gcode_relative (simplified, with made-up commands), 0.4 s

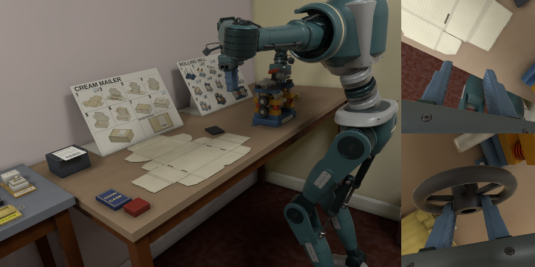R 394 -164 106, -5 25 -97, 22 95 23, 33. L 306 318 230, -1 -1 -100, 27 -96 1, 42. Base. Camera -399 1211 471, 67 -66 -34, -73 -68 -10

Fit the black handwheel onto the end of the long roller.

T1 G91 G1 X-22.3 Y-13.8 Z-7.7 A2.4 B11.8 C-20.4 S0.0
